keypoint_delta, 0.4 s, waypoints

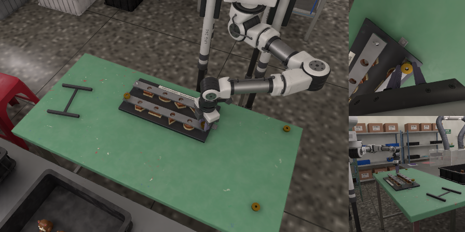R 126 958 643, 0 100 1, 47 1 -88, 28. Base. Camera 1023, 0 81 58, 100 0 0

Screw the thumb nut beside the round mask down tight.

R500500500506499520494500483 B500500500
